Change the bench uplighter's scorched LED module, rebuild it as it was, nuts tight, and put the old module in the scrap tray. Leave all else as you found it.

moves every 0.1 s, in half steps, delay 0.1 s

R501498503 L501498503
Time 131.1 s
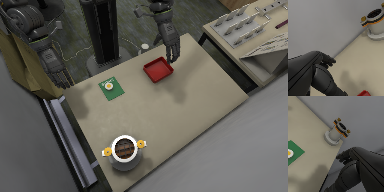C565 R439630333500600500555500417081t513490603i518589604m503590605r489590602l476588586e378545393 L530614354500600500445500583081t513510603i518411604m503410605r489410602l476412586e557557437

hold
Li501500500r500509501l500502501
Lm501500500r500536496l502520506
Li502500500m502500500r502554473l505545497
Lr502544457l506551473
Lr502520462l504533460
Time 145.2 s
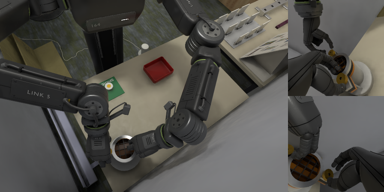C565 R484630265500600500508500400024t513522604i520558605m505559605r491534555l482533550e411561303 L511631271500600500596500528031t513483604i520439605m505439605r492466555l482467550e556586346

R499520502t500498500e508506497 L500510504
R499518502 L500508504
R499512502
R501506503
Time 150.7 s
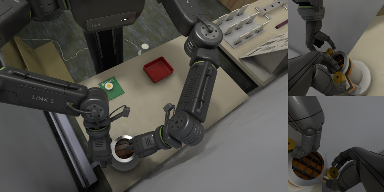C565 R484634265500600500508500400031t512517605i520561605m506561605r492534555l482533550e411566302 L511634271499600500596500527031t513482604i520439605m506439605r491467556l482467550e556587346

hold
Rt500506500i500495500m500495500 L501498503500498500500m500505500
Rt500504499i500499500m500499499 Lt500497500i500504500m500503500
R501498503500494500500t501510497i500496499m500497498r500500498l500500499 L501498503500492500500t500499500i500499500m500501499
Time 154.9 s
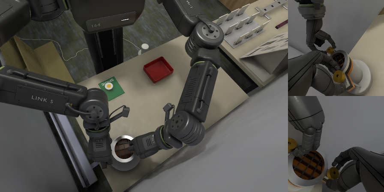C565 R485634264500600501509501400031t513518604i520561605m505561605r492534555l482533550e411564302 L512634271500600500596500528031t512482604i520439605m506439605r492466555l482467549e556587346

hold
Rt500503500i500497500m500497500 Lt500497500i500504500m500503500
Rt500505500i500495500m500496500 Lt500496500i500506500m500505500
R501498503500498500500t500505500i500495500m500496500
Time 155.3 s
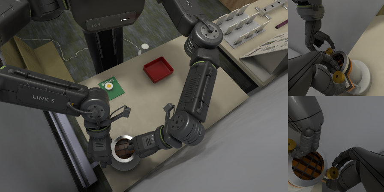C565 R484634265500600501508501400030t513518604i520561605m505560605r492534555l482533550e412564302 L512634271500600500596500527030t512482604i520439606m506440605r492466556l482467550e556587346

R501498503500496500500t499500500i500495500m500496500 L500498504500496500500t500496500i500504500m500504500
R499498502500490500500t500504499i500499500m500499500 L501498503500488500500m499500500
R499500502500476500500t501510498i500497499m500498499r500500498l500500498 L501498503500476500500t500501500m500501499e518492509
R499500502500440500500t501509498i500499499m500499499 L501498503498440499500t501494499i499505499m500504499r500500499l501500499
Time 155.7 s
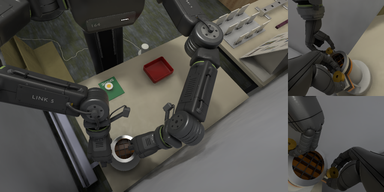C565 R484634265500600501510501401023t513520605i520556606m505556605r492534555l482533550e411564302 L512634271500600500596500529022t512478604i520444606m506443606r492466556l482467550e557587346

R499500502500402500500i500498499r500500497l501500498e463512507 L499498502498402499500t501488497i499508498m500508498r500500497l501500498e554448530
R499500502500380500500t500509498i499497499m500498499l501500498 L499498502499380502500
R500498500499374497500t499510497i499495499m500497499r500500498 L498498504498376504500t501487496i499509497m499508497l501500498
R501498498499376497500t499511496i499493498m500495498r500500498l500500498 L500498504498378504500t501485495r500500498l501500498
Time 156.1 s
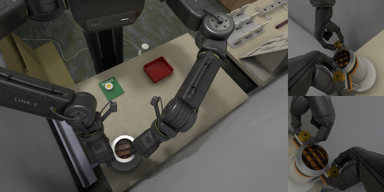C565 R484634265498600502552502415021t514523604i520557605m505556604r492534552l483533548e404565304 L511634271502600501573498568020t513477604i520446606m506445605r492466553l483467548e564580350

R502498496498378495500t499512496i499492498m500494498r500500498l500500498e479556497 L500498504498380504500r500500498e460416490
R502498496498378495500t499513496i499491498m500493498r500500498 L501498503497376501500m500508497r500500498l500500498
R503496499500370496500t499515496i499491498r500500498l500500498 L499498502497370501500r500500498l500500498
R502496501500362496500r500501498 L502498501498362499500e411482464
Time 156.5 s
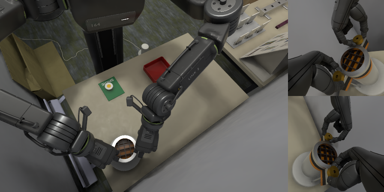C565 R484634264497600500595503468019t514524604i519556605m505554604r492533550l482533545e399572304 L511634271500600501513499599018t512476604i521446605m505444605r492467551l483467546e560566350

R503498504503358495500i499489497l500501498 L502498501498358499500t502486496r500500498l500499498
R505498504503372495500e600536476 L500496500498374499500e410528462
R504498506503414495500 L499498502498416499500
Rm500494498r499501499l500501499 L500498504498456499500t502484495r499499499l500499499
